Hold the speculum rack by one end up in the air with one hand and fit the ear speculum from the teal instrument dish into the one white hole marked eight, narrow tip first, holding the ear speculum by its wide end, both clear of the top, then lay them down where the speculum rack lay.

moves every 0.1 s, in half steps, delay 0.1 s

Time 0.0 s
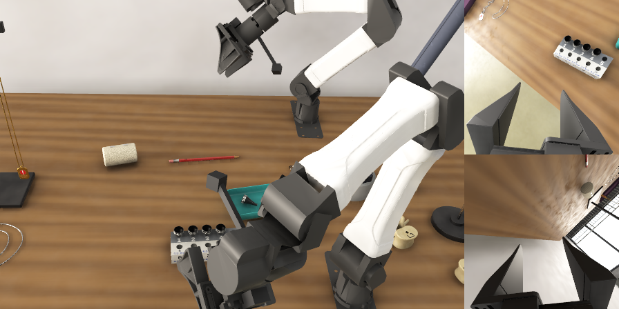C536 R500643535429569485469450419075 L492645374455585528583528548075

hold
R503500495501506496500 L500502502496506499500
R506502487503512490500 L501504506490516497500
R510504468505516481500 L501506510483530496500
R510502442509514475500 L498508516477542497500
R511502422510510468500 L495506519473548498500
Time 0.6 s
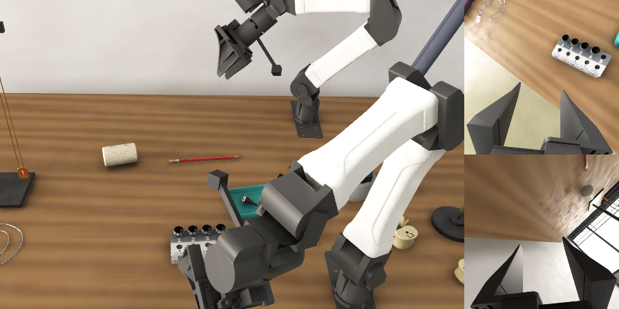C536 R500644531432572485468452418075 L492646375457585529586529542075

R508498410509506466500 L495506521471552498500
R503502407511506462500 L495508523471554496500
R501512403510506458500 L495508523471554496500
R504518398512504456500 L495510523471554496500
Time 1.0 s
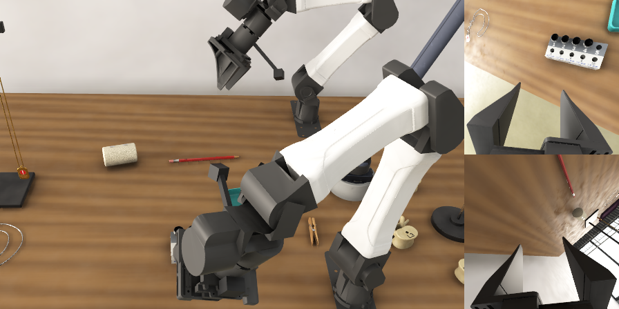C536 R501644514444581482468460414075 L490646379463588529593533518075

R506520396513504460490 L495510523471554498500
R507518394511504466500 L495512523471554498500
R507520392512504470490 L495512523471554498500
R509520390511506476500 L493512523471554498500
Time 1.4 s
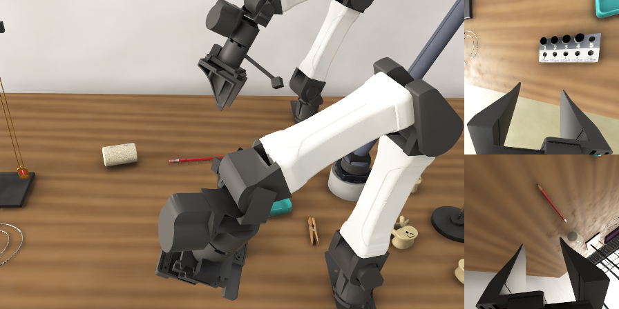C536 R501646496461591483468469410056 L489647384470591527594534491075

R508520388510506482491 L493512523469554498500
R510518385509508489500 L493512523469554498500
R512516387507508495490 L493512523469554498500
R515518389508510501500 L493512521469554496500
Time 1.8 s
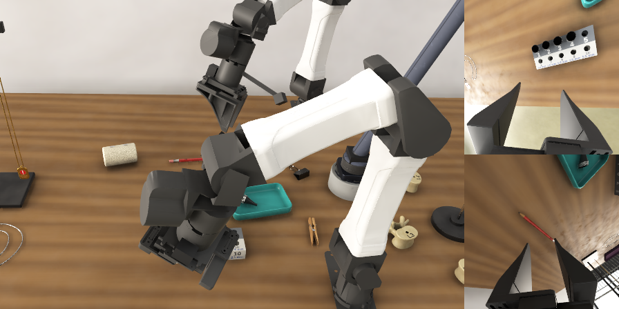C536 R503650478470594485469475408037 L487648389475594523588532464075

R517520393509512505500 L493514519469554496500
R522524396509512509500 L492514517471554498500
R522524398508514511500 L492514517471556498500
R525526402508512513500 L492514515471556498500
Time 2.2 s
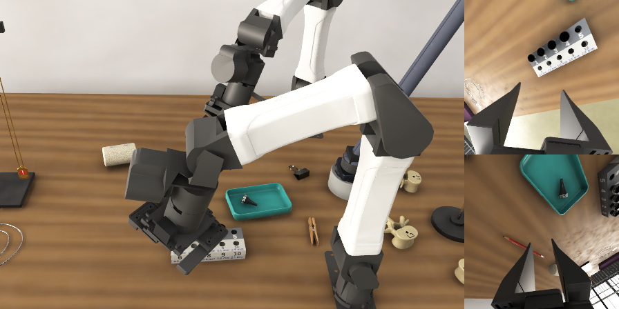C536 R508653461470594487471478407036 L486650394480596518576527440075

R525526406508510511500 L490516516469556498500
R526526414507508509500 L490516516469556498500
R525528422509506505500 L492516513469556498500
R522526438508506501500 L491516511469556498500
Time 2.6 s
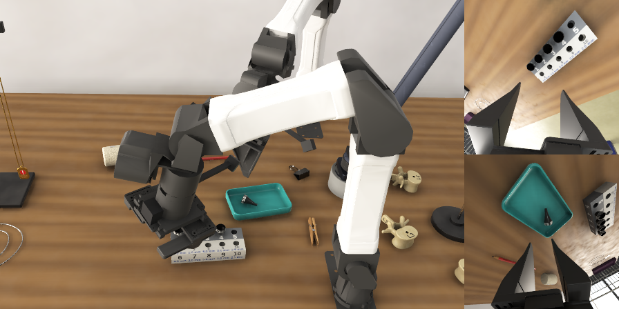C536 R514656447466594489472479406036 L484652398483598512558519421075

R516524457510504497500 L490516512469556498500
R511518478 L487516510472554500500
R507512491508504497500 L486516512472554500500
R506508497506504497500 L485516510474550502500
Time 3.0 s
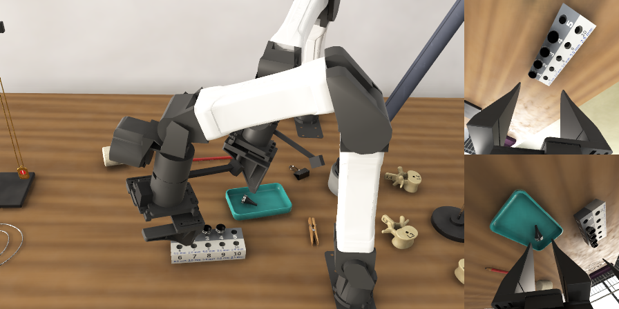C536 R517659439467594491472481406036 L483654402485599505536510407075

R506508499506502497500 L483514508476544501500
L483512506480536503500
L480510505484528504500
L480506503488522504500
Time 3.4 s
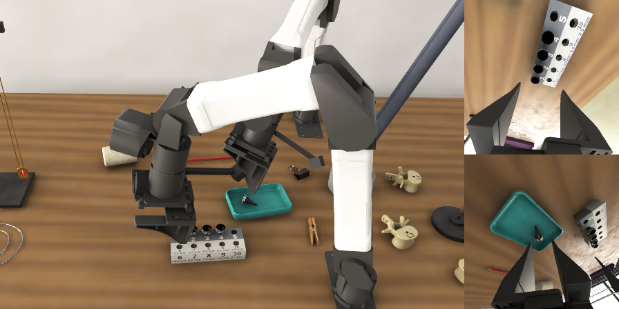C536 R517659439467594491472481406036 L482656404485599499518502402075

R504508499504502497500 L478504503491516505500
L476504503
L478502503495506507500
L478502503
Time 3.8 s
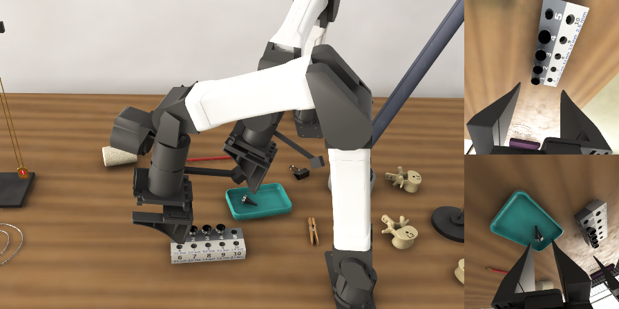C536 R517659439468594491472481406036 L482656404485599497512499401075

L478502503497504506500
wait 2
R488506504500500498500 L479502495495502511500
R475510510496498501500 L480508489494502515500
R466532515500500502500 L484536488491500511500
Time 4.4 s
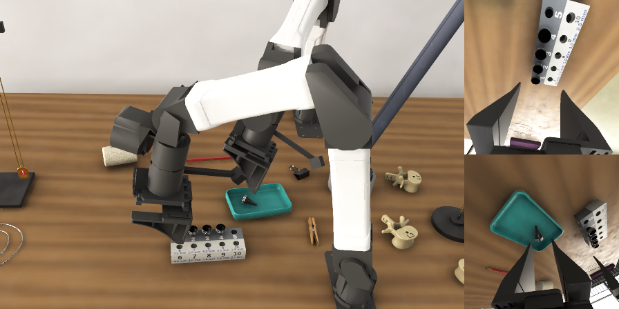C536 R517659439468594491471481406036 L481656404484599497512499401075

R462558517504500501500 L494568489490500503500
R472564514506500501500 L504578487490500499500
R482564504506498499500 L502576488492500497500
R492556501506496499500 L500564488494502497500
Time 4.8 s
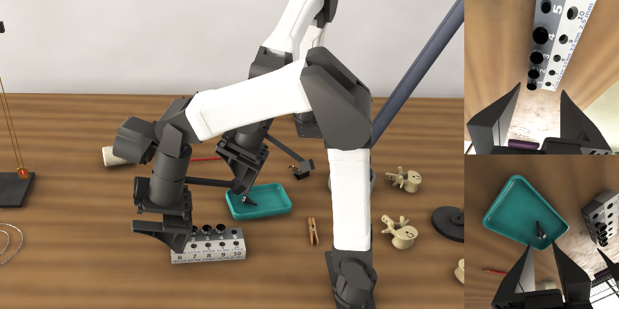C536 R513663442467594493470482406036 L481663403482598494512496401075

R494544501 L499550490
R494532501 L497534490496502499500
hold
hold
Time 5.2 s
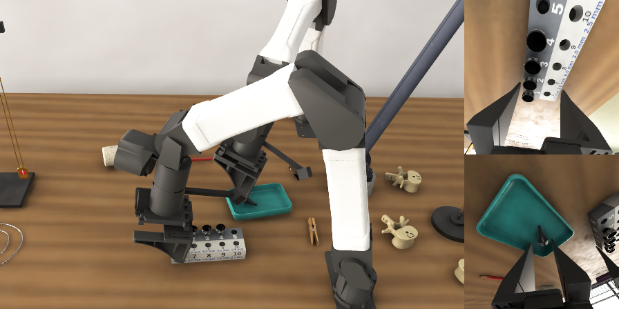C536 R512667441467594494470484406036 L482667402483598493512495401075

R497526505504498499500 L501522492
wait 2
R495528505504498499496 L502526498498500498500
R492532503 L503530504
R492534503 L505534505
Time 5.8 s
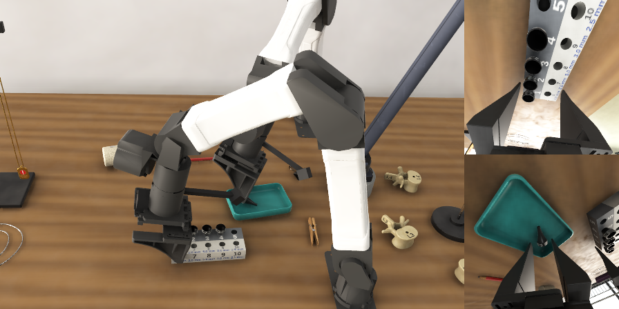C536 R512667441467594493470483406032 L481668403483598494512496401075

R493534505 L507534505
R495532507 L506530503497498494500
hold
hold
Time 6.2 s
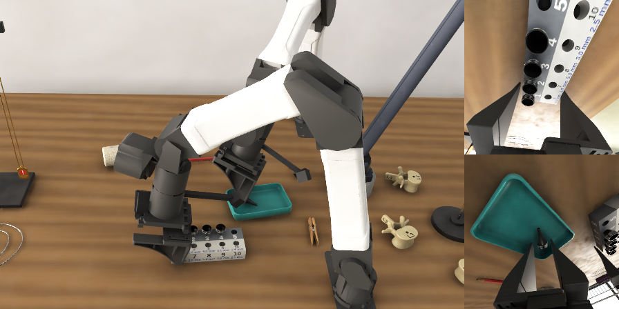C536 R512669441467594494471483406032 L481670403483598494511496401075

R495524505504498499492 L504518501500498498492
hold
hold
hold
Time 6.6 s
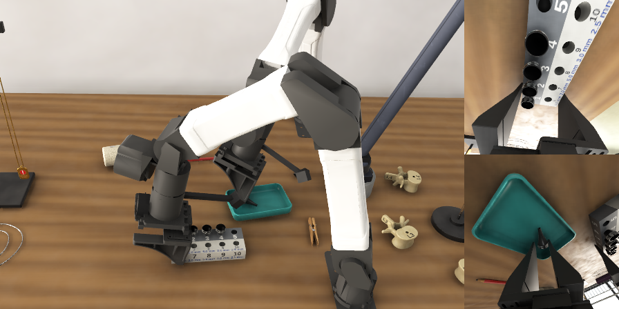C536 R512669441467594494471483406024 L482670403484599494512495401067

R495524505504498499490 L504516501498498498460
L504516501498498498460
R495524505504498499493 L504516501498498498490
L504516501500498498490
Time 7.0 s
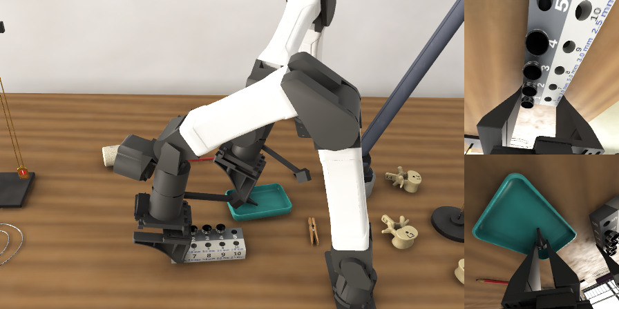C536 R512669441467594494471484406018 L481670403484598494512495401060

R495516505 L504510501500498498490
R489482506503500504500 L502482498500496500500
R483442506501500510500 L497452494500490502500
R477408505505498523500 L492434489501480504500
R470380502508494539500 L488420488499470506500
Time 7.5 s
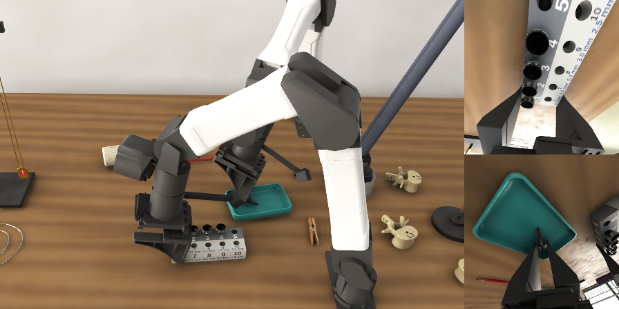C536 R512668441467594494471484406017 L482670403485599493513495401060

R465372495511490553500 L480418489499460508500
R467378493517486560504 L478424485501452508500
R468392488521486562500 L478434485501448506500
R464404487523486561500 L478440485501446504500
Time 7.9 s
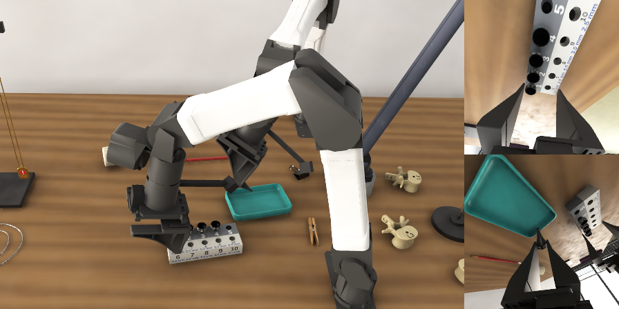C536 R508654438449586494478480404018 L479662402484598492527496404061

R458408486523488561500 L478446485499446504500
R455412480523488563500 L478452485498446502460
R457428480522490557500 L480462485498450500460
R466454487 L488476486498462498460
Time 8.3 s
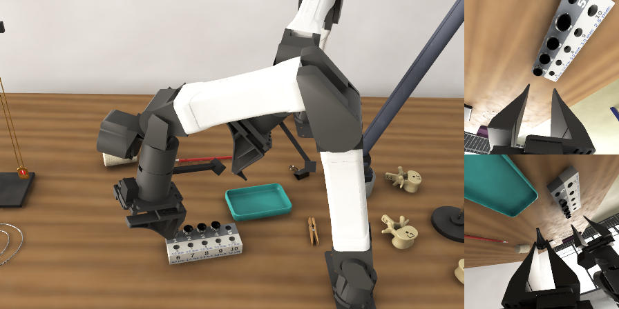C536 R504641433429570494489481402017 L475655402483598490548499412031

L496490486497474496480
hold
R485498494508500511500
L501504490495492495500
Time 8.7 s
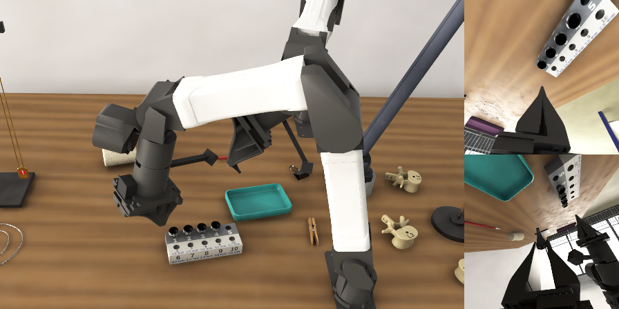C536 R502637433421561497493486401017 L474652401484598489557500418000

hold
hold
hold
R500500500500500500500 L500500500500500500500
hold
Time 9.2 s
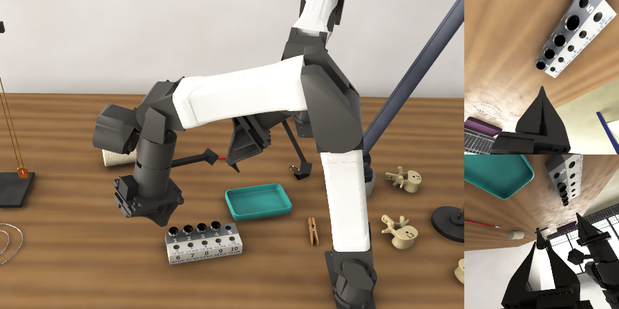C536 R501637434420560498492486401017 L475652401485598489558500418000

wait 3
L514494502500514498540
L529490506501530496540
L537488507501542494540
L540488509501550494540
L528488514502552498535
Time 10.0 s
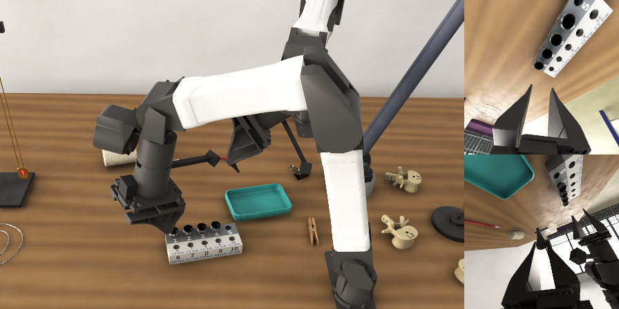C536 R501637434420560498492486401017 L476653401485598490552499415040

L515490518503552504500
L506500517503546506500
L502512516503538508500
L500540516503526506500
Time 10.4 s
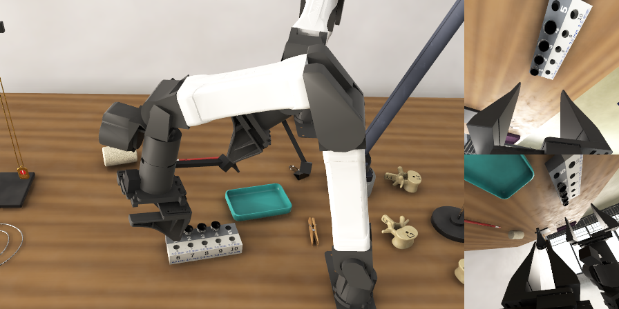C536 R501637434420560498492486401017 L478653402485599492533497406075

L500564514502514502500
L499574510504508499500
L499576504504504497500
L498572502
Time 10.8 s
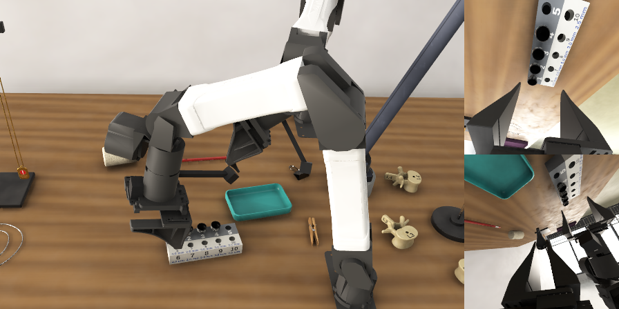C536 R501637434420560498492486401017 L480659403485599492525496403075

L500568498501504496500
L502554500501504496500
L502542500
hold
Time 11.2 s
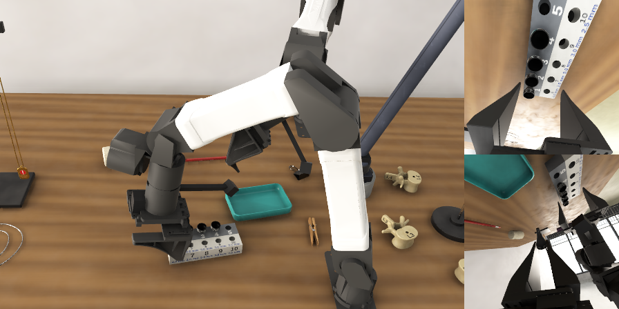C536 R501637434420560498492486401017 L480666402486599492525496403075

hold
L504524501
hold
hold
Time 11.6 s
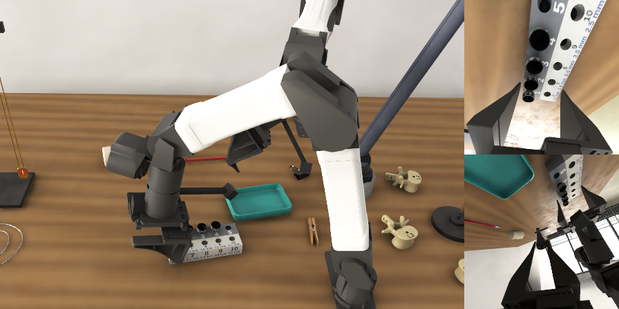C536 R501637434420560498492486401017 L480668402485599492525496403075

L506520499501502494500
hold
hold
L505524505503504495500
L505528509503506495500
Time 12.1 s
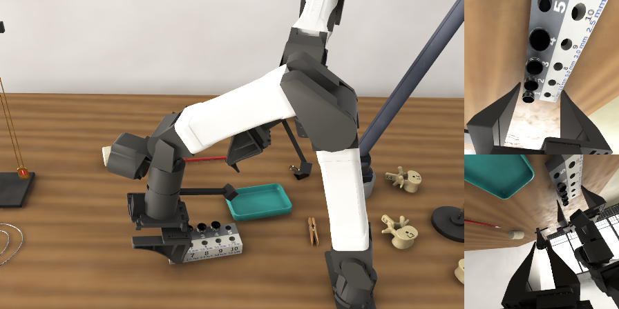C536 R501637434420560498492486401017 L480668402485599492525496403075

L505530509
L507532509
hold
hold
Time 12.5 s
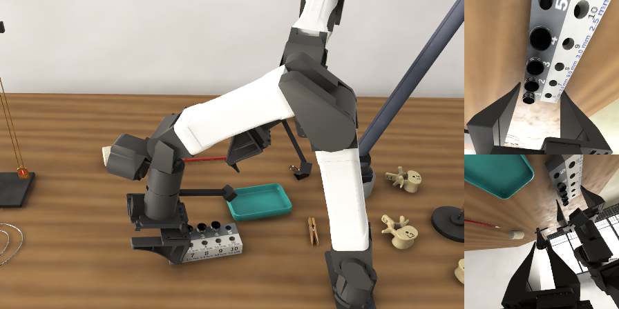C536 R501637434420560498492486401017 L479669403485599493524497403075

L509524505
L509522505501504496492
L509522505
hold
